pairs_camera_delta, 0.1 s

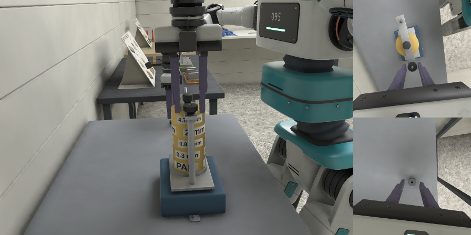R -16 -16 1309, 3 94 33, 23 -33 92, 52. L 28 -24 703, 4 94 34, 100 -2 -5, 40. Base. Camera 473, -4 -94 -34

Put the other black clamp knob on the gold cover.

R: position x=+0 y=+0 z=+0 | L: position x=+0 y=+0 z=+1 rotation rx=-0.1 ry=+0.1 rz=+0.0 | base forward=+0 left=+0 turn_left=+0.0
